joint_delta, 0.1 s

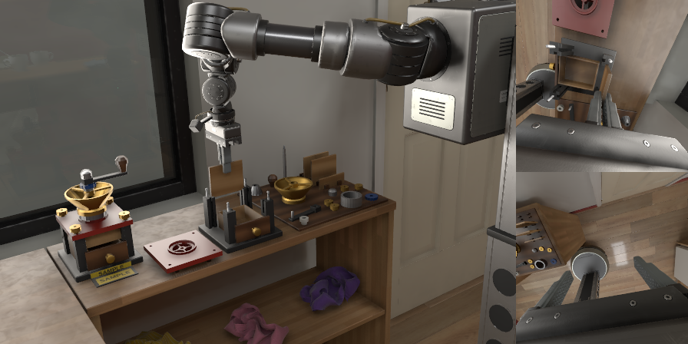R joints 130 40 -114 119 -78 28 165, 455 -282 368, 0 0 -100, 0 -100 0, 110. L joints 109 56 -128 101 -67 6 43, 485 450 170, 0 0 -100, 100 0 0, 5. Torso joints 798. Base. Camera -781 1090 674, 81 -47 -35, -52 -85 -5

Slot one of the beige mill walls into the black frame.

R500500500499500500500500 L488499500495509494497495 B500500500
